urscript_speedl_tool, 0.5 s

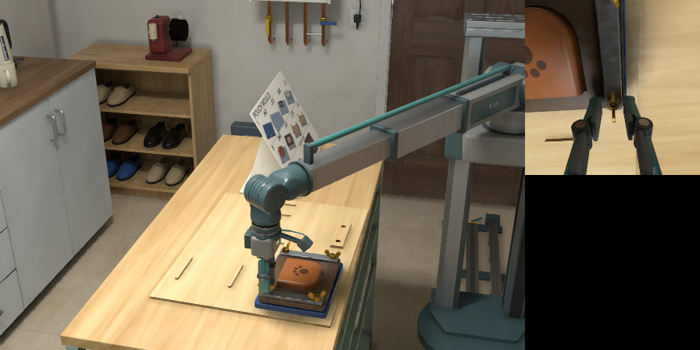R -8 926 1357, 0 100 0, -31 0 -95, 26. Base. Camera 996, -1 43 90, 100 2 0

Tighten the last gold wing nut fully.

speedl(in_tool([-0.002, 0.000, 0.002, 0.00, 0.00, 0.09]), a=5)
rq_move(255)
set_base([0.000, 0.000, 0.000])
